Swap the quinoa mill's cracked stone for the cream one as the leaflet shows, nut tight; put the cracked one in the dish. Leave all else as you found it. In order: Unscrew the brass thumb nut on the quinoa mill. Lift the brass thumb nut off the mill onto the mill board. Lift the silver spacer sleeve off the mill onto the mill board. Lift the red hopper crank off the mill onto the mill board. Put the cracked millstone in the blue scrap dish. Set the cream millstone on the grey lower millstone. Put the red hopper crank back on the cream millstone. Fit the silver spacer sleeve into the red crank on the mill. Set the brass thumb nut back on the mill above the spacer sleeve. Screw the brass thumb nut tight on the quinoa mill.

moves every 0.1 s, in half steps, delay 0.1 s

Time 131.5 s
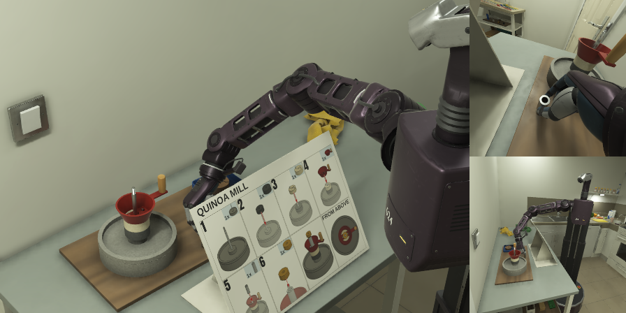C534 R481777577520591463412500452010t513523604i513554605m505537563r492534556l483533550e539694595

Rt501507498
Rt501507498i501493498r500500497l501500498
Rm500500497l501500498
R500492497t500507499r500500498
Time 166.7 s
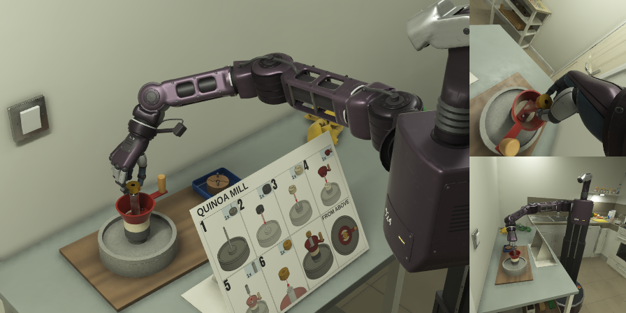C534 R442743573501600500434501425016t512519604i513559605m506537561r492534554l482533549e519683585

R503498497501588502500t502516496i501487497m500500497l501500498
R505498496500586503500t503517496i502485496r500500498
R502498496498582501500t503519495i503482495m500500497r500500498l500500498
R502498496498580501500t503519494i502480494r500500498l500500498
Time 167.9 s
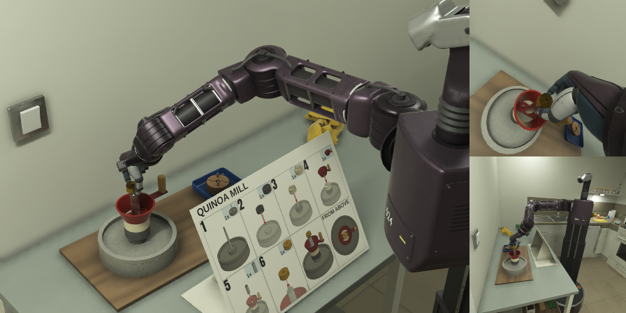C534 R443743573500600499453501588015t513521604i512559605m506538553r492535548l482535544e515677581

R502498496502596499500
R500496497503550500500e461478439
hold
hold
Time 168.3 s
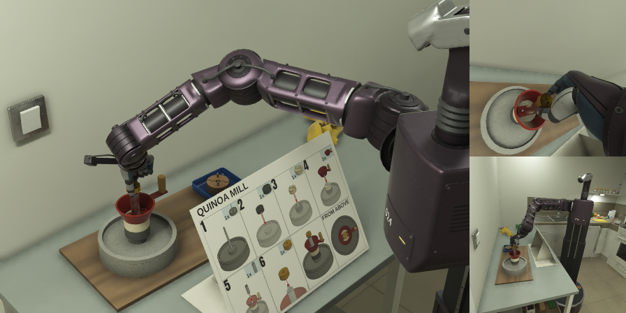C534 R442743573500600500504500600015t513521604i512559605m506538553r492535548l482535543e502671565

R503498497499500498500
Rt501512497i503486497r499501499l500500499
Rt500506499i501493499
Rt500502500i500498500r501500500l500500501
R502498496500490500500t500499500i499501500r501499501l500500501
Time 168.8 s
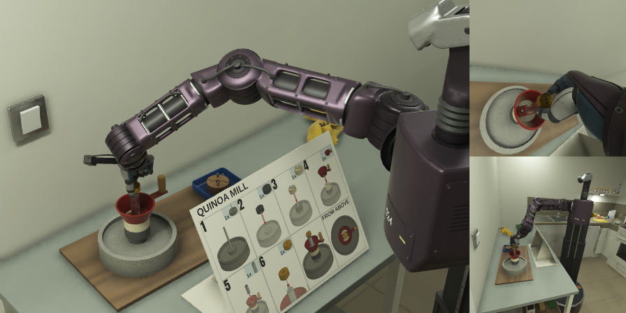C534 R442743573500600500504500600016t513521604i513560605m506538553r491536547l482535543e502671564

R502498499500450500500t500497500i500503500
R502498499500408500500t500496500i500503500
R506500498498384501500e567498592
R506500498498378501500t500497500m500499504r500499502l501498502e582524598
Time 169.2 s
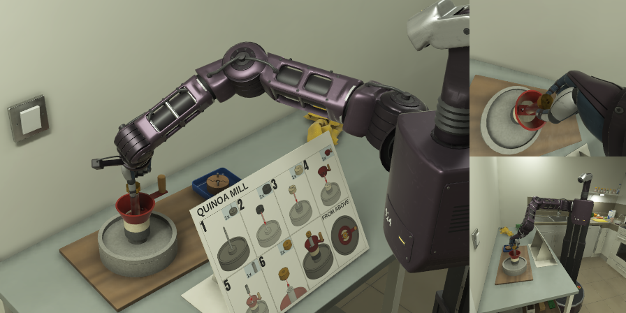C534 R442743573501600500475500597020t513518604i512563605m506538553r492535548l481535543e506669570

R504498499498376501500m500500505r499499505l500499502
R503496500501380502500i501500500m500500505l501498503
R502498499501392502500t500499500m500500505r500499503l500499504
R502498499498404501500r500500502
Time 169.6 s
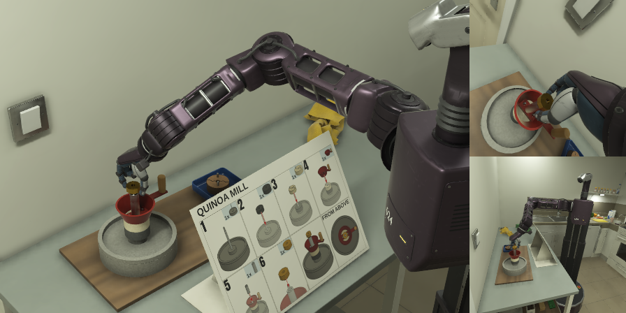C534 R443743573501600500412501547023t513515604i512564606m506538558r492534552l482533546e520672586

R502498499498412501500m500499503r500500502
R500498500498420501500l501500501
R498498501498426501500r500500502l501500501
R500498500500428500500t500505500i500495500
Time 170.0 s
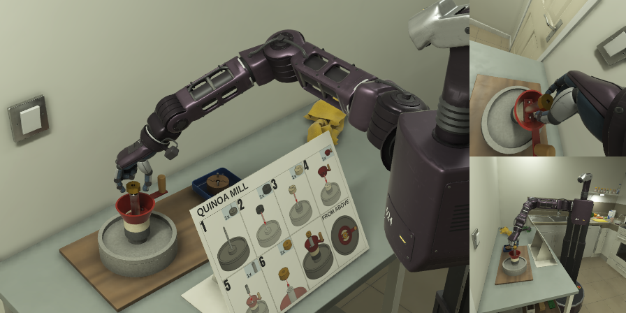C534 R443743573501600501401501487023t513515604i513564606m506537562r492534554l482532549e525673590

R502498499501420502500e488550489
R502498499500412500500i500494500
R503500497498420501500t500501500i500498500
R501498494498450501500t500507499i501491498r500500499
